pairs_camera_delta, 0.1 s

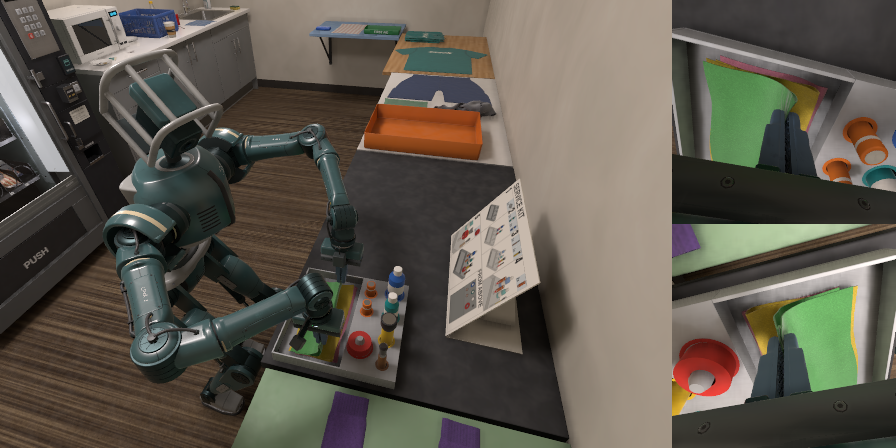R -35 283 903, 4 69 72, -97 -15 20, 3. L 16 156 1054, -1 83 56, 97 15 -20, 2. Base. Camera 863, -2 -77 -64

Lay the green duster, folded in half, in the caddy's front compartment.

R: position x=+11 y=+12 z=+6 rotation rx=-0.1 ry=+0.1 rz=-0.1 grip=-2 | L: position x=+11 y=+12 z=+7 rotation rx=+0.0 ry=+0.0 rz=-0.1 grip=-2 | base forward=+0 left=+0 turn_left=+0.0
